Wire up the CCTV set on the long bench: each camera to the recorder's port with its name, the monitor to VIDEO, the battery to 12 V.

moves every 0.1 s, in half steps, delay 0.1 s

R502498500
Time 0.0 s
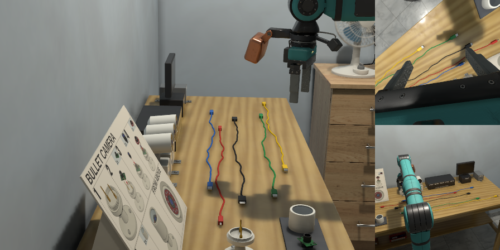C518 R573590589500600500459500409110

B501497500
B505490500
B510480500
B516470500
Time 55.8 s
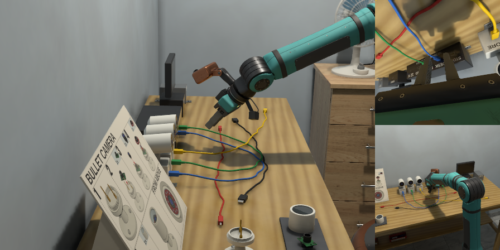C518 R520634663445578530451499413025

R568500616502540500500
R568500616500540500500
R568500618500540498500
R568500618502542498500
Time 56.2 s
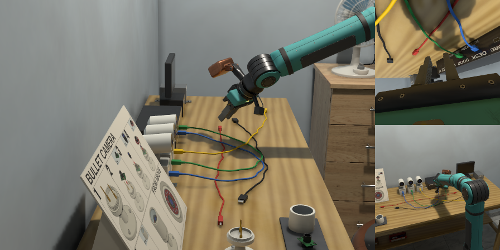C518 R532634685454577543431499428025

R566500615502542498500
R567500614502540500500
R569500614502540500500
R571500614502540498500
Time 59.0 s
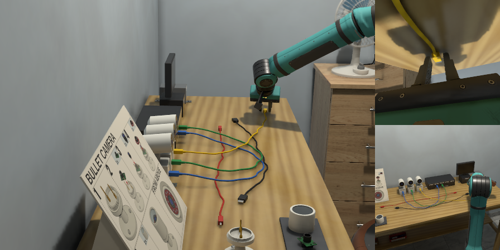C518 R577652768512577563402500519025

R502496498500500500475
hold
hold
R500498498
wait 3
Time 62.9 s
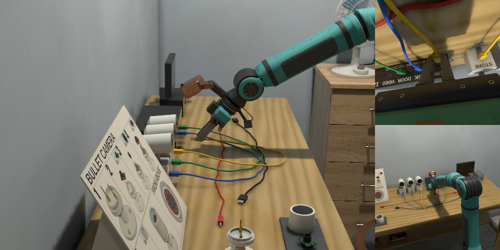C518 R509644659436577504494500400014

R504496501500500500500
hold
R500498502
R484498511500498500500
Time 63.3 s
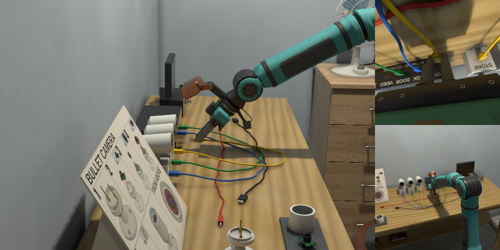C518 R509644658436577504494500400014

R465498520500498498500
R455498520
R456500516
R464496509
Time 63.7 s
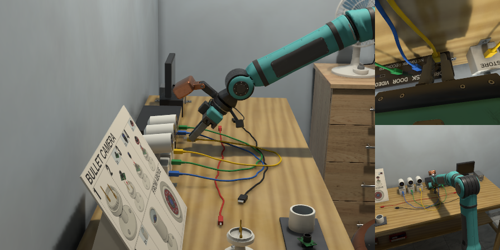C518 R502645661437577503495500400014

R473496505
R477496502
R481498502
R479500502
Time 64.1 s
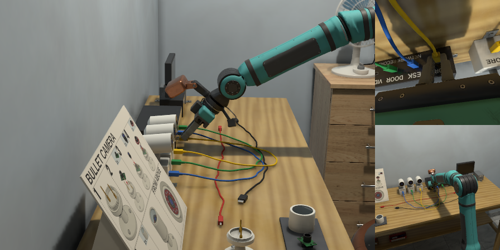C518 R497645662437577503495500400014

R479502502
R481502502
R487502502
hold
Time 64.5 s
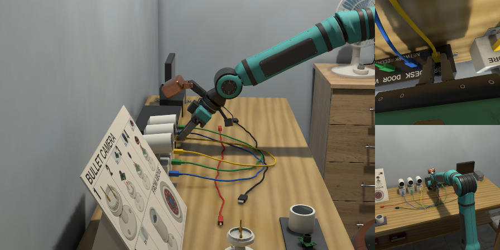C518 R495645662437578503495500400014

hold
R498500502
R502498500500500502511
R504498501
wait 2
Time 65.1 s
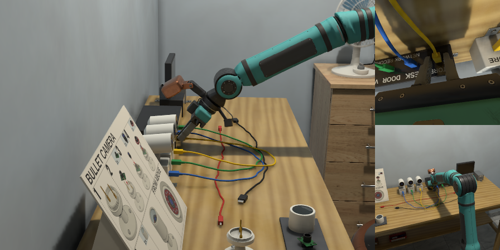C518 R495645662437578503495500400025

hold
hold
hold
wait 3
R504496503
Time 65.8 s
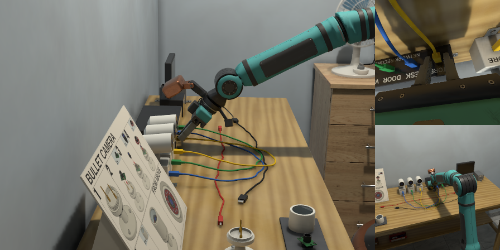C518 R495645662437577503495500400025

hold
hold
hold
R520476502500504500500
R539456508500512500500
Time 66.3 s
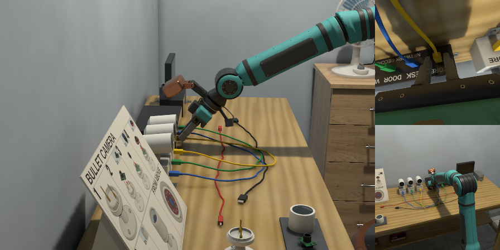C518 R495645662437577503495500400025

R562440525500522502500
R571444543500532502504
R569462561500538500500
R561480570502542500500
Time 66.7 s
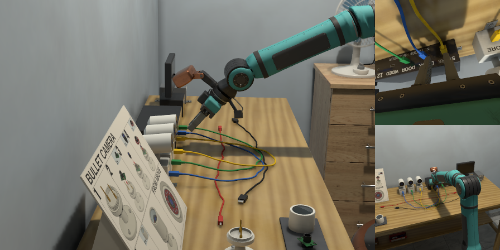C518 R505636666437577511483500401028

R554492576502542500500
R552498578502542500500
R552498578500542500500
R552502578500542500500
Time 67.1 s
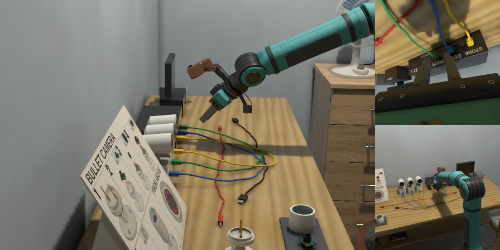C518 R515634680442577527458500409029

R552502578500542498500
R552502578502542498500
R554500578502544498500
R554500576502544500500
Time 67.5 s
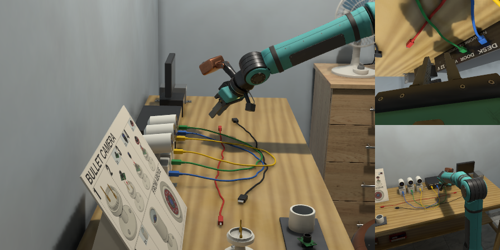C518 R525634694451577541435500424029

R554500576502542500500
R554502576500542500500
R554502576500542498500
R554504574500542498500
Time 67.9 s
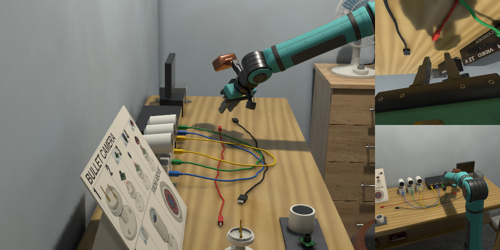C518 R535635708464576553417499444029

R550506573502542498500
R547510573502542498500
R534518562500536498500
R523522549500528500500
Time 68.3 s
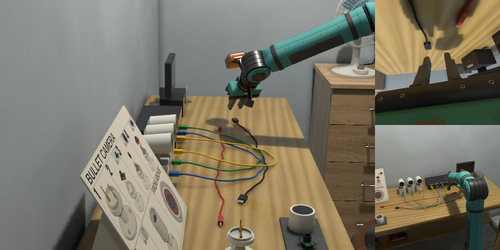C518 R544636722480576561405500469029

R512516529
hold
hold
R502498500
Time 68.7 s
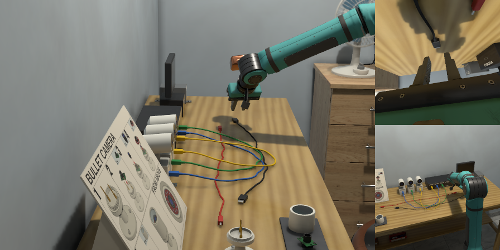C518 R547639729487576563402500481029

hold
R502498500500502500500
hold
R499506506
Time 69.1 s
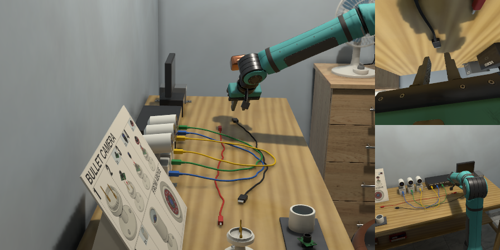C518 R547639729488576563402500481029

R496522518
R494538529
R496546532
R497546524500502498500
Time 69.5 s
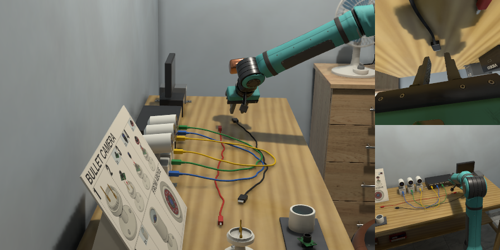C518 R546644732488576563402500482029

R499540516
R500528508
hold
R502502500
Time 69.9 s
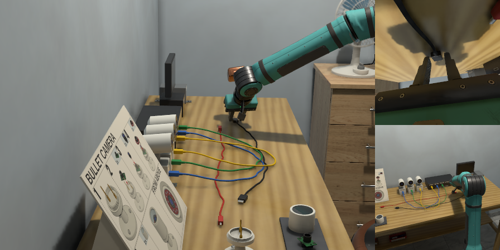C518 R545652735489576564402501482029

hold
R500498500500500500471
hold
hold
hold
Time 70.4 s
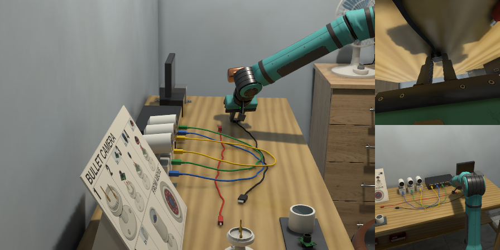C518 R545652735489576564402501482019

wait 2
R505470497500494502500
R506444493500486502500
R501428484500474502500
R491434476500466500500
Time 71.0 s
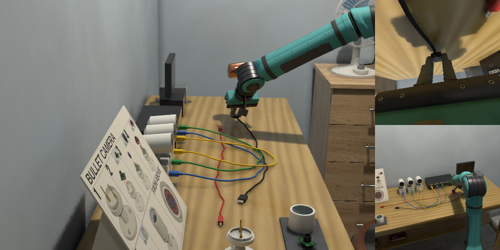C518 R545646734485577563403500477019

R478454469500460500500
R470472465500460500500
R467488463500458502500
R465494460500458502500
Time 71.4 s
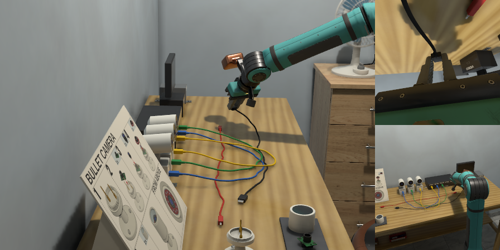C518 R541638729471577557412501453019

R466494458500458502500
R466496458500458502500
R466498458500458502500
R466498458500458500500
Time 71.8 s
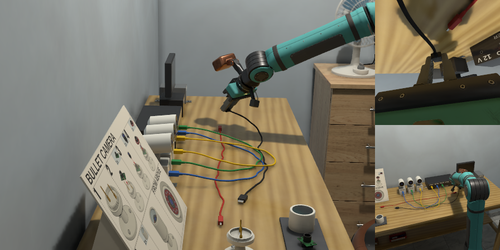C518 R534638721456576547428501431019

R466498458500458500500
R466498458498458500500
R468498457498458502500
R468496457498458502500
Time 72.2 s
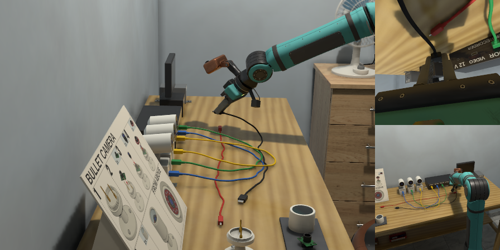C518 R527638713445577533449501414019

R468498457500458502500
R466500458500460500500
R459508461500460500500
R454518464498460500500
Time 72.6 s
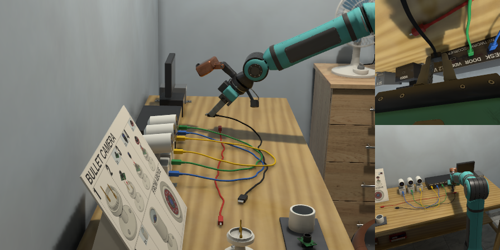C518 R521638705438576518473501404019

R454530474498466502500
R458534485500476502500
R475522493500486502500
R490508498
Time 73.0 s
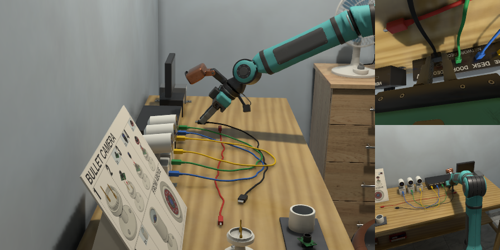C518 R512644701436576505493500400019

hold
R502498500
hold
hold
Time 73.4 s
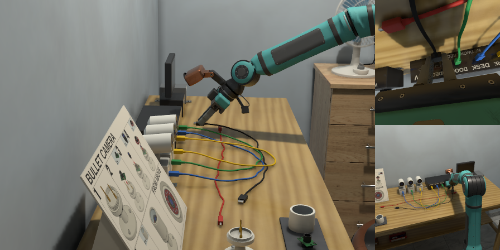C518 R511644701435576504494500400019

hold
R484496507500500498500
R467496514501500496500
R454500517499500494500
R454498515
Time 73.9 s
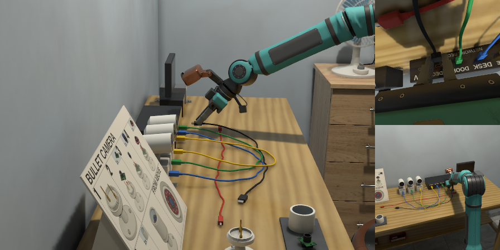C518 R508644702436577504494500400019

R462496509
R471494504
R477496502
R479498502
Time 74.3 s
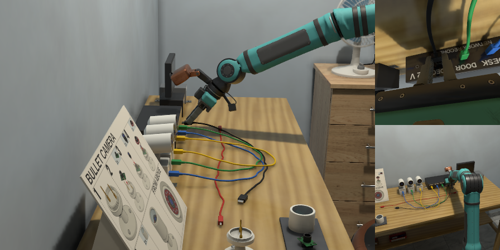C518 R501644704438578503494500400019

R481500502
R479502502
R482502500
R485502501
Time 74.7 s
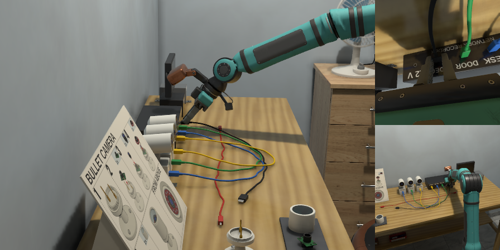C518 R498644704439579503494500400019

hold
hold
R496498499
R502496500502500502511
R504496499
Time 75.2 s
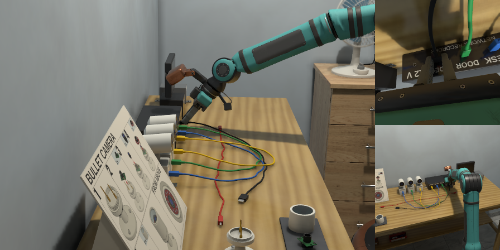C518 R497644704438579503495500400021

hold
hold
hold
hold
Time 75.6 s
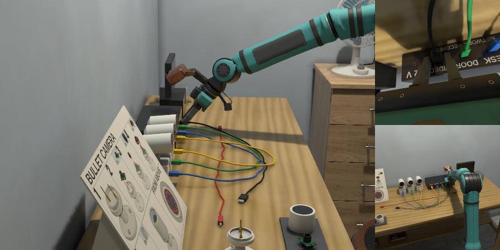C518 R498644704438578504495500400030

R520476500500508502500
R541454500500516502500
R555438499500528502500
R555446499500536500500
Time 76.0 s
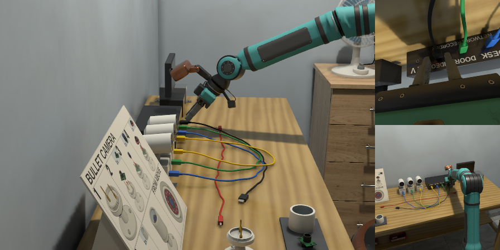C518 R502639704438578507488500401030

R545466499500542500500
R535482499500544500491
R529492500500544500500
R525496499502544500500
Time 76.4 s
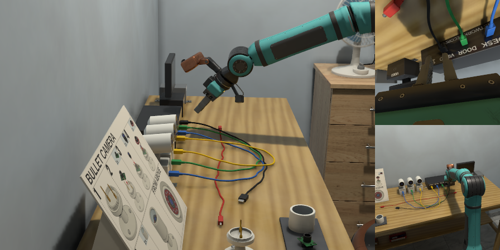C518 R510634704442578523462500407021

R524498501502544502500
R525500499502544502500
R527500499500544500500
R527500497500544500500
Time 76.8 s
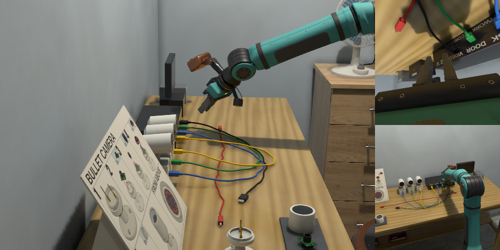C518 R514634704450577539438500422021

R527500499500544500500
R527500499502544500500
R527502497502544500500
R527502497500544500500
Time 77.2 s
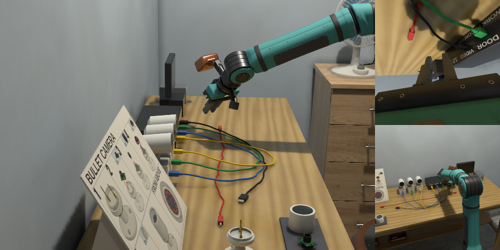C518 R519634703463577552418500442021

R527500495500544500500
R527500495500544500500
R527500495502544500500
R527502497502544498500
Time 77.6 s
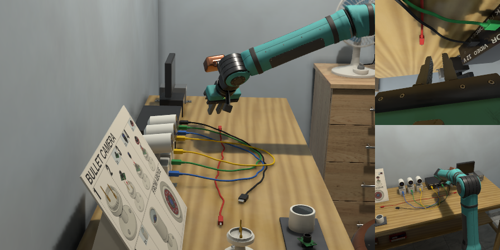C518 R524635702479577561405499468021

R527506499500544498500
R526510503500542500500
R522516511500536500500
R515518515500528500500
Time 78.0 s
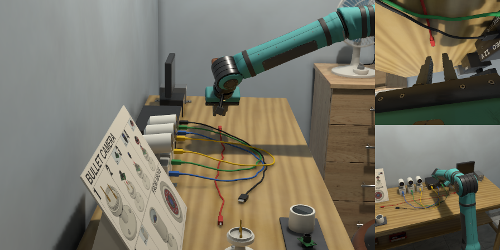C518 R529637702496576565400499496021

R510514512500518498500
hold
hold
R502498500
